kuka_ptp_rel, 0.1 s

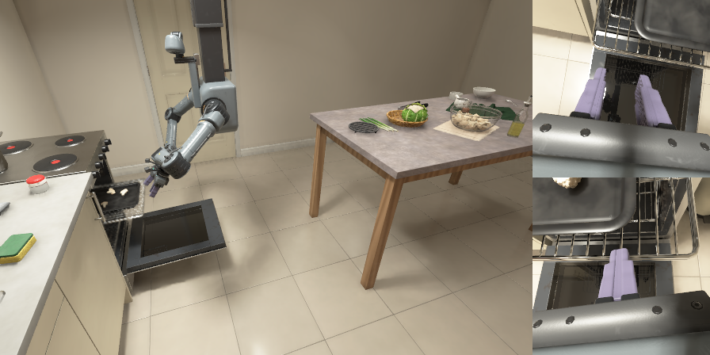R joints 49 38 -108 99 20 -54 -99, 492 -119 571, 74 11 -67, 15 -99 0, 0. L joints 60 44 -95 120 -57 -64 -33, 433 155 659, 58 1 -82, 0 -100 -1, 38. Torso joints 253. Base. Camera 238 1606 1542, -27 -81 -52, -95 32 -1

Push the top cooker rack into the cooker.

R: PTP_REL {A1 0.24, A2 -1.25, A3 1.60, A4 -3.16, A5 -2.03, A6 1.59, A7 1.06}
R: GRIP(0.3)
